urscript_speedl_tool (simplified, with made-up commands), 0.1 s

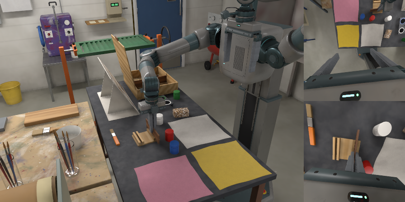R -24 742 1078, 0 100 0, 93 0 38, 5. L 332 351 950, 0 100 0, -45 0 89, 128. Base. Camera 791, -2 47 88, 100 4 0

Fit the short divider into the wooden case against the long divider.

right: speedl(in_tool([0.000, -0.001, -0.050, 0.00, 0.00, 0.00]), a=5)
right: rq_move(254)
left: speedl(in_tool([0.000, 0.000, 0.000, 0.00, 0.00, 0.00]), a=5)
left: rq_move(0)
set_base([0.000, 0.000, 0.00])
